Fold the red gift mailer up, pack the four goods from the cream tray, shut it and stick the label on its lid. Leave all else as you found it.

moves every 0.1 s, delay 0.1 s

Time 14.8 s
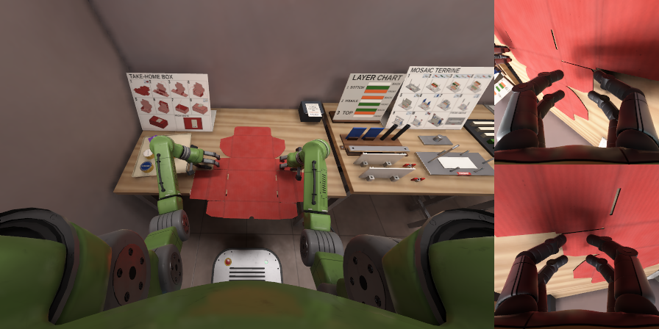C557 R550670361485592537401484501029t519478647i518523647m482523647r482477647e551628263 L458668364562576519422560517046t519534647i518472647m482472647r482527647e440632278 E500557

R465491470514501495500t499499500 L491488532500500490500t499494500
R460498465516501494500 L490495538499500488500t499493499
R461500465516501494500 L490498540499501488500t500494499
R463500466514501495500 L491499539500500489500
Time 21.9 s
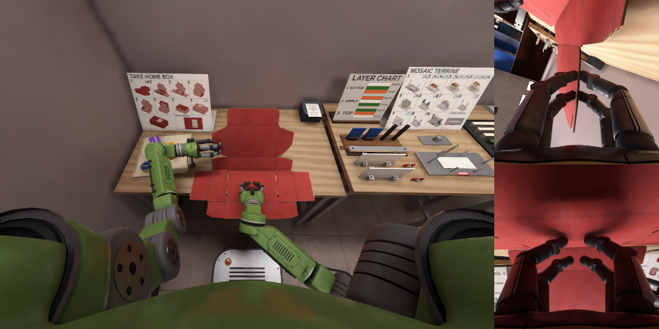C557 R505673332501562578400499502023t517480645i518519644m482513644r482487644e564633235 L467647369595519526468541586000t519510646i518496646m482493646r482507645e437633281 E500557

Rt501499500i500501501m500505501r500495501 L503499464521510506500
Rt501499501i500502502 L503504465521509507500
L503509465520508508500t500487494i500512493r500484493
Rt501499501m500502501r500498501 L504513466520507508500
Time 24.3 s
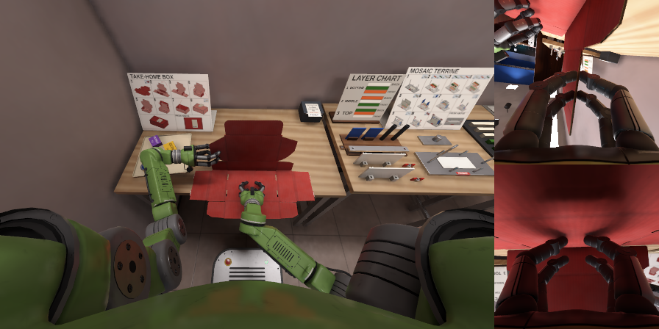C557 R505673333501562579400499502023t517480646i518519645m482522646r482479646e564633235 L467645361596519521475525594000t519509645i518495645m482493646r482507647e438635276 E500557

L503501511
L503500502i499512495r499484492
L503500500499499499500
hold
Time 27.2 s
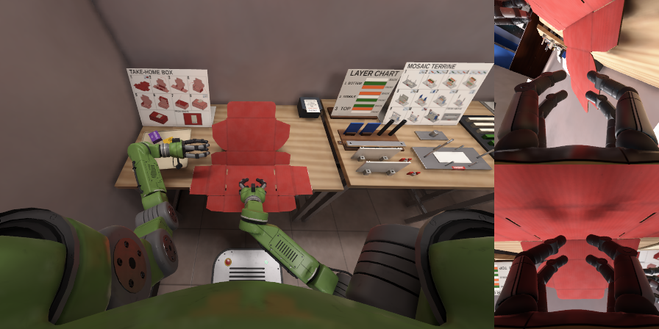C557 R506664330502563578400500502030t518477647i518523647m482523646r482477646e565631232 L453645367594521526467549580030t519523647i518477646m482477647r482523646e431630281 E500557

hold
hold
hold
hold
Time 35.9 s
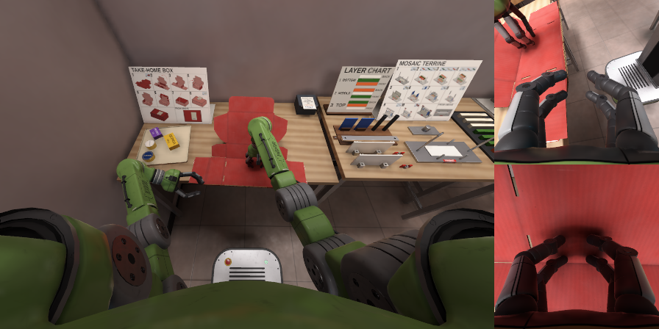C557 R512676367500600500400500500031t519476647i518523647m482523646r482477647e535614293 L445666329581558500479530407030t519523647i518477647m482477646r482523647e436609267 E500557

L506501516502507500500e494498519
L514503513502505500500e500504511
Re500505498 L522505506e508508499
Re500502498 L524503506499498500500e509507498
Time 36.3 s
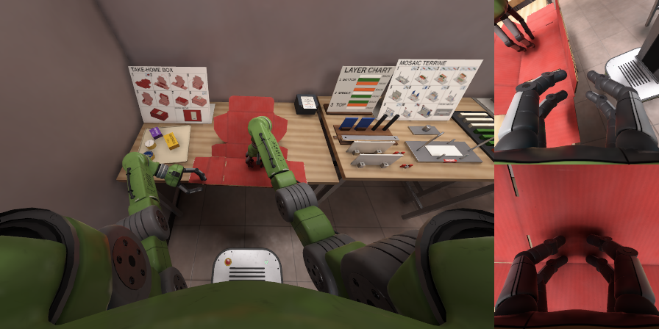C557 R512675367500600500400500500031t518476647i518523646m482523646r482477647e535614293 L449666334581559495472531409030t519523647i518477647m482477646r482523647e435608272 E500557

Rr500501500 L520501511496496500500
Rt501501500 L510497522491491500500
L502494531487487501500
L505494534487487502500
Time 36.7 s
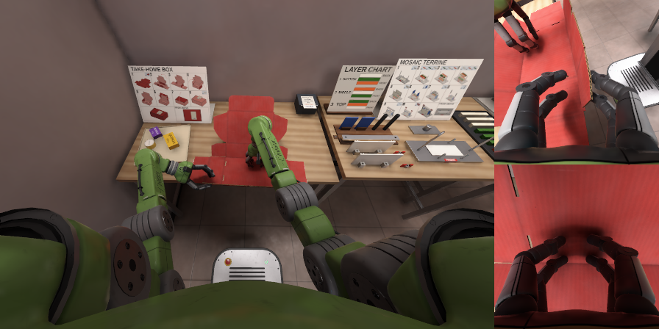C557 R512674367500600501400500501031t518477647i518523646m482523646r482477646e534613293 L456666340581558496478524406030t519524647i518477647m482477646r482523647e437609275 E500557

L512495531489490503500t500498499
L523496522491497504500
L532497511493505504500
L536498498495511504500t500497499
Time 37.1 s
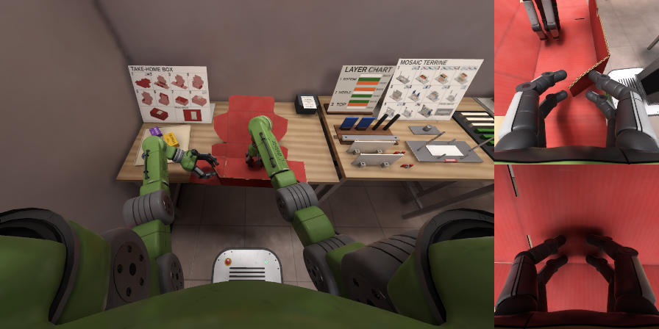C557 R512674367500600500400500501030t519477647i518523646m482523646r482477646e535613293 L461664352579561495489506401032t518525647i518477647m482477646r482523647e437606285 E500557

L535499488497515505500t500497499
Rt499500500 L531503480500516504500
L525505477501514503500
L514504484500508502500t500500501
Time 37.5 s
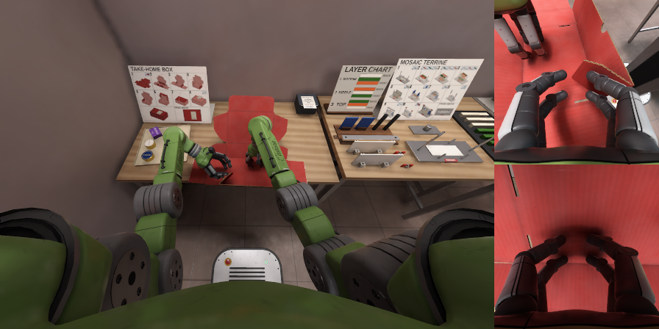C557 R512674367500600500400500500030t519477647i518523646m482523646r482477646e535613293 L476664348572565477469500405028t518521646i518477647m482477646r482523647e443604289 E500557

L505501495t500501501
Rr500500501 L501500499t500502501
L497499501500498499500
L483496508500491498500
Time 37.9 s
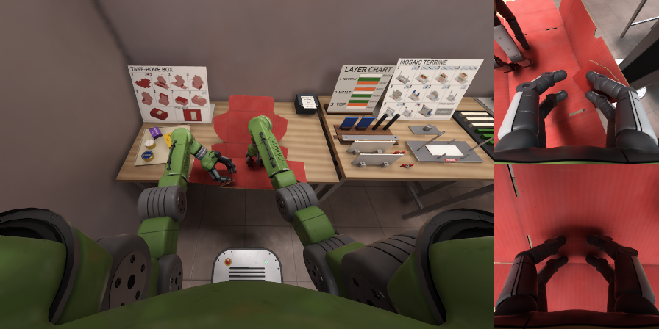C557 R512674367500600500400500501030t518477646i518523646m482523646r482477646e535613293 L479666344569567472462500407028t518521646i518477647m482477646r482523647e445604287 E500557

L468492515500484496500t500502501
Rt500499500r500499500 L458492514503485495500
Ri500504502 L454495509506489496500t500501500
L454498508504490497500
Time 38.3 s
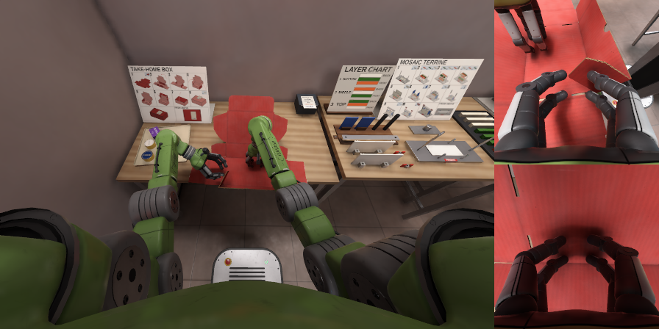C557 R512674367500600501400500501030t518477646i518524646m482523646r482478647e535613293 L467663349576563486479503402030t518523647i518477647m482477646r482523647e439604286 E500557

L458499511500489498500
Rt501500500 L470501522490483498500
Rr500499501 L483503533480477498500
Rt501500501 L490503538475475499500
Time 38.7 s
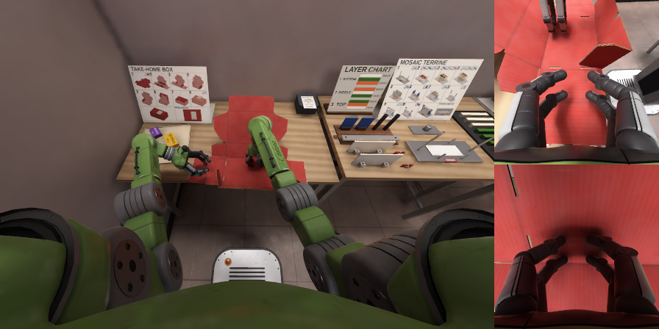C557 R512674367500600501400500501030t518477646i518523646m482523646r482477646e535613293 L450663356580559500499500400030t518523647i518477647m482477646r482523647e430603289 E500557

L492503540474475499500
L495503542477477499500
L498504543482481500500
L502504533490488501500
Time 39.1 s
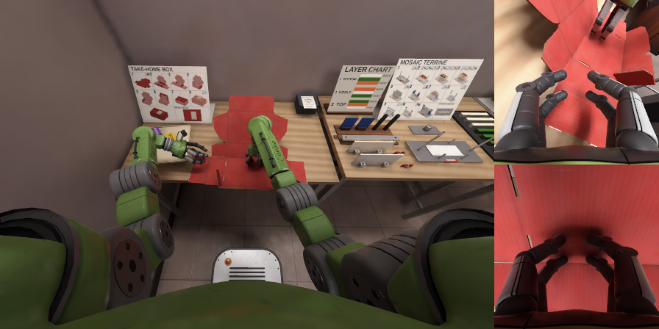C557 R512674367500600501400500500030t519477647i518523647m482523646r482477647e535613293 L445664373582558506532464413030t518523647i518477647m482477646r482523647e424599304 E500557

L505503522
L506503516500498501500
Rt499500499 L506502515500499501500
L506502514500499501500
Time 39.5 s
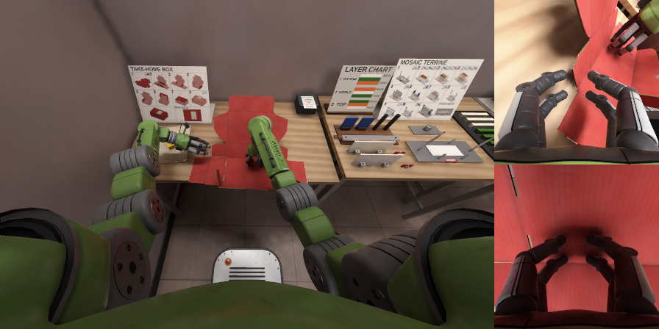C557 R512674367500600501400500500030t519477647i518523647m482523646r482477647e535613293 L446666385581558509541456420030t518523647i518477647m482477646r482523647e422596314 E500557

L505500509
hold
hold
hold
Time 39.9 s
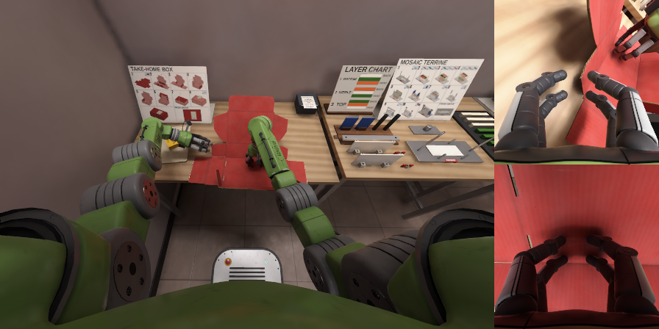C557 R512674367500600501400500500030t518477646i518523647m482523646r482477647e535613292 L448666389580559510542456421030t518523647i518477647m482477646r482523647e423596318 E500557

hold
L503500498
L511501499
L520502498e512513495
L525503496
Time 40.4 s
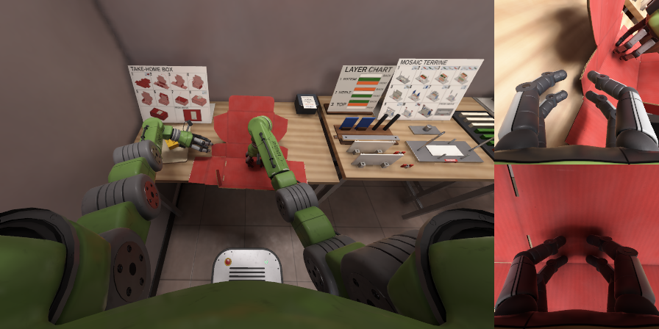C557 R512674367500600501400500500030t518477646i518523647m482523646r482477647e535613292 L449667389580559510542456421030t518523647i518477647m482477646r482523647e424596318 E500557

L527503492501501500500
L521500485504505500500
L513496480509509501500
L504493475515515501500
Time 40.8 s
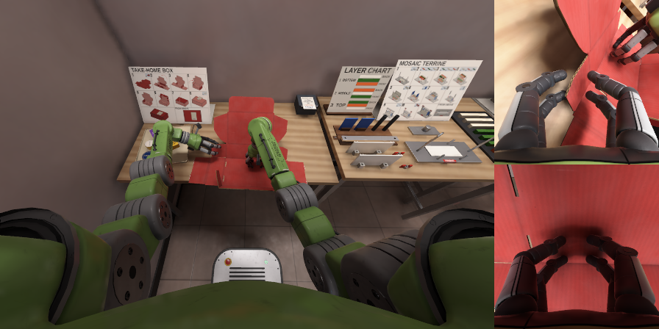C557 R512676367500600501400500500030t518477646i518523647m482523646r482477647e535614292 L459669386580559509539458418030t518523647i518477647m482477646r482523647e430607311 E500557

L497492472519520500500
Ri500506502 L494495472520523500500
L496499472519524501500
L504499471513518501500i500503499
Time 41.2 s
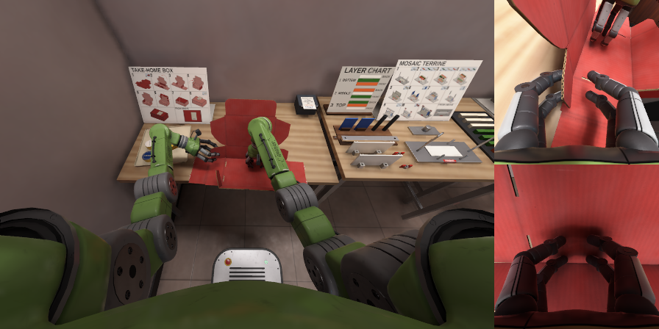C557 R512676367500600501400500501030t518477646i518523646m482523646r482477647e535614293 L459667374581559503516483403032t518523647i518475647m482477646r482523647e432614301 E500557

L514497473506509502500
L524493488503501502500i500505498
L531491504502496502500i500506498
Ri500506503 L534494514502492503500i500506498
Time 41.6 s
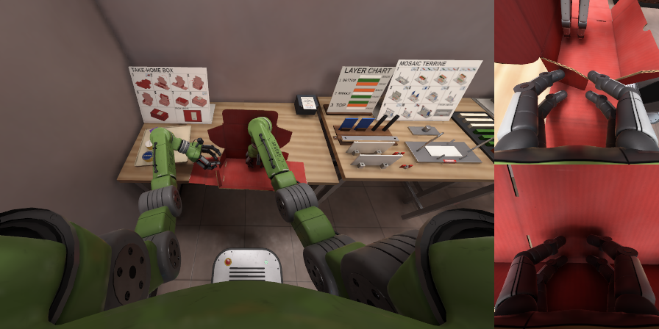C557 R512676367500600501400500501030t518477646i518523646m482523646r482477647e535614293 L464665365579562499501497400034t519525647i518475647m482477646r482523647e437619292 E500557

L533500517502488503500t500499500i500503500
Rr500500501 L531506517501482503500
Rr500500501 L528509516500477503500
Rr500501500 L517506510500484502500i500499501
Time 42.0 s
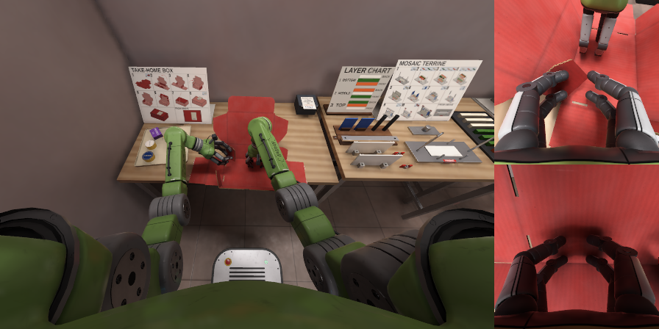C557 R512676367500600501400500500030t518477646i518523647m482523646r482477647e535614293 L477665372574566514519499402027t518523647i518480645m482477646r482523647e443623287 E500557

Rr500500499 L506502503501494500500i500498501
L501501501i500497501m500499501
L497500500500501500500m500498501
Ri500507502 L482494495499512498500
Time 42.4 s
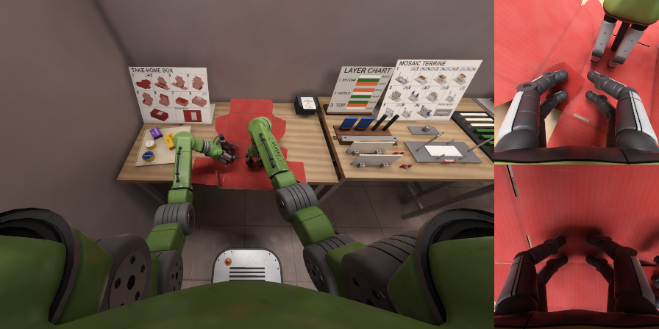C557 R512676367499600500400499501029t518477646i518522647m482523646r482477646e535614293 L482667375571567524532500405029t518523647i518478647m482478646r482523647e446625283 E500557

L465489491499522495500
L454489495495518495500
L450491500488508497500
Rt501500501r500500501 L453490501483496500500m500501500
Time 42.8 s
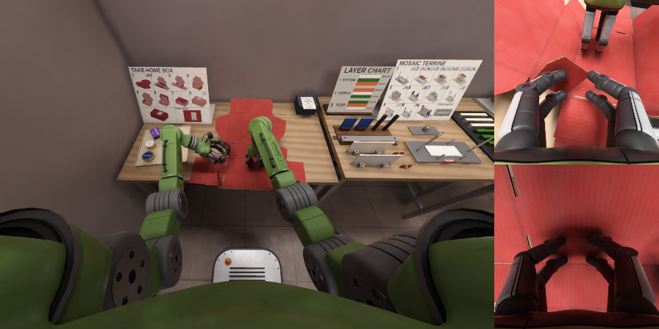C557 R512676367499600500400499501030t518477646i518523646m482523646r482477646e535614293 L469664372577563506512496401030t518523647i518477647m482477647r482523647e439618293 E500557

L459487500479487505500
L471482495477481510500
L483476492477477515500
L492475489479474517500
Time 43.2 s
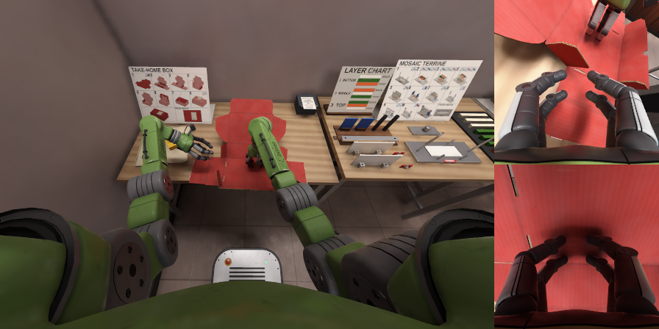C557 R512676367500600500400500500030t518477647i518523646m482523646r482477646e535614293 L451658372574568499528468409030t518523647i518477647m482477647r482523647e431608300 E500557

L497475489481473518500
L504478487483472519500
L513481486487472520500
L525485484493472522500e529505470
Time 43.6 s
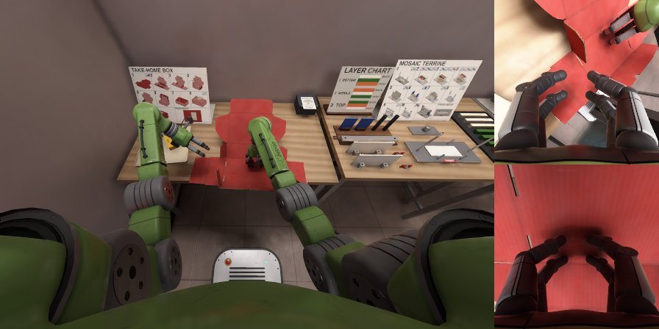C557 R512676367500600500400500500030t519477647i518523646m482523646r482477646e535614293 L448648367552585504570459441030t518523647i518477647m482477647r482523647e437602291 E500557

Ri500507503e500506499 L535487483498472524500e532517469
Rt500499500 L540489482501471525500
L539490483503474523500
L525494489502484514500
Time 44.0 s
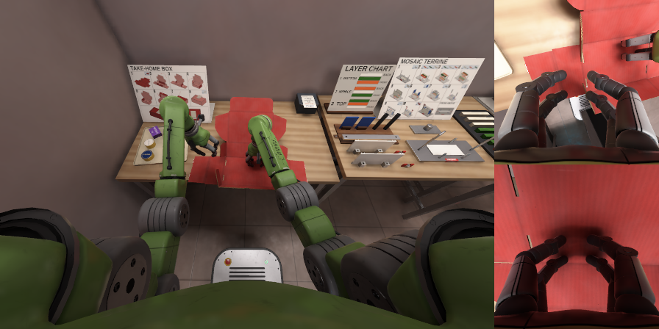C557 R512673367500600500400500500030t519478647i518523647m482523646r482477647e535612293 L460641360516598515597487480030t518523647i518477647m482477647r482523647e450604278 E500557

L509498496500495505500
hold
Rr500499501
Rr500499501
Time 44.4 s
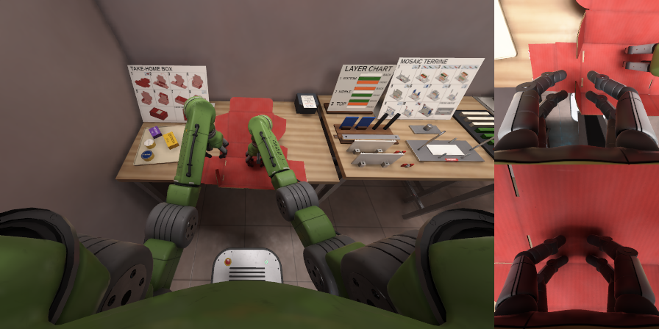C557 R512674367500600500400500500031t519477647i518523647m482523646r482478647e534612293 L466640358501598517600500494030t518523647i518477647m482478647r482523647e454603275 E500557

Rr500499501
R502508497 L502500500 B500501500
R505508497 L505500500 B499503500
R508508497i500506502 L508500500 B499507500
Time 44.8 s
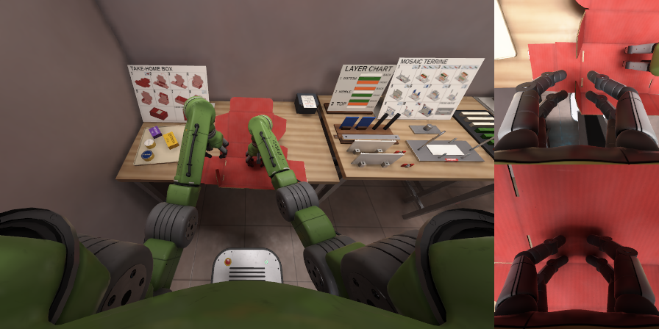C557 R512673367500600500400500500031t519477647i518523647m482523646r482478647e534612293 L466640358501598517600500494030t518523647i518477647m482478647r482523647e454603275 E500557

R511508497r500497500 L509500500 B500510500
R512508496 L510500500 B500512500
R512508497 L511500500 B499512500
R511508497t500501500i500505502r500497501 L510499500 B499511500
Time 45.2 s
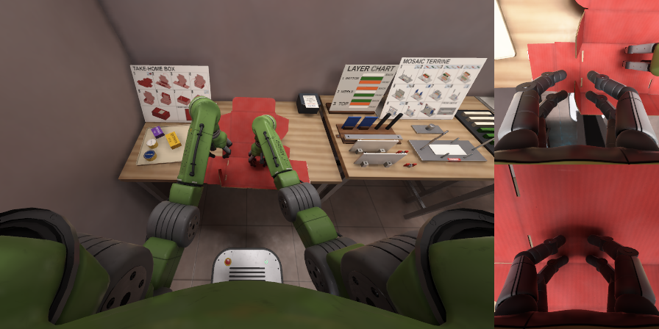C557 R517674367499600500400499500032t519476647i518524647m482523646r482477646e536613292 L471640358501599517600500494030t518523647i518477647m482478647r482523647e456603275 E500557

R509508496i500505502 L508499499 B500509500
R506508496 L506500499 B500505500
Rt500502500
hold
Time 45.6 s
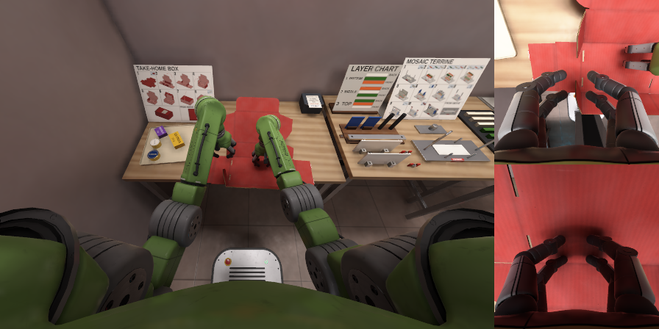C557 R520674367500600501400500500031t519476647i518523646m482523646r482476647e538613292 L474640358501598517600500494030t518523647i518477647m482478647r482523647e457602276 E500557

hold
Rt499501500
hold
hold
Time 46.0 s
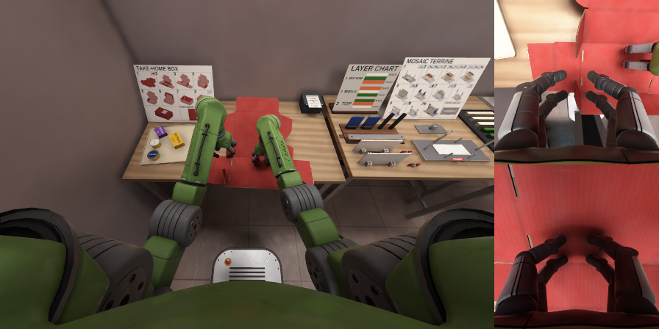C557 R520674368500600501400500501030t519478647i518524647m482523646r482477647e538613292 L474640358501598517600500494030t518523647i518477647m482478647r482523647e457602276 E500557

R500500500500500500500 L501509499t500504500i500496500m500495500r500504500
L503519498t500510500i500490500m500490500r500509500
Rr500499500 L503525498t500514500i500485500m500485500r500514500
Rt501499500i500503501r500501500 L502526498t500511500
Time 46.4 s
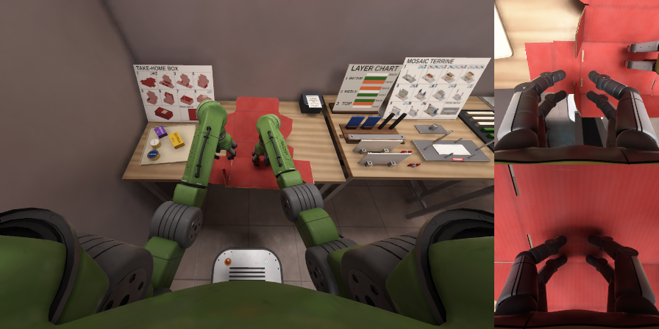C557 R520673368500600500400500501031t518478647i518525648m482523646r482476647e538613292 L474644357501599517600500494037t518527647i518474647m482474647r482526647e457604275 E500557

Ri500502501 L501531498
L500534498
Ri500501500 L500535499
R502498498r500501499 L500534499
